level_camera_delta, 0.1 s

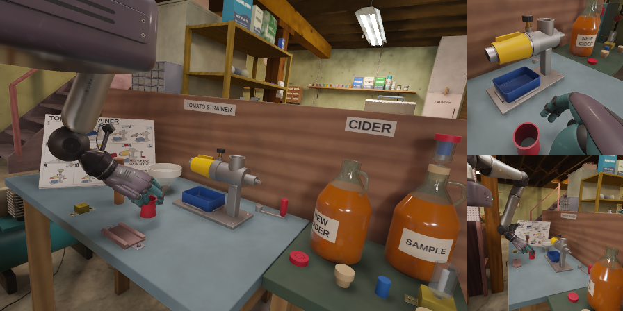R -222 283 657, 4 82 57, 100 0 -7, 62, tips 15 8 125, 24 85 126, 7 85 125, -10 40 66, -22 39 60. Camera 1110, 2 21 98, 100 -9 0

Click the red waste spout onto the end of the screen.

R502523517500500500491t500504500i499496500m500495500r500500500l501501499
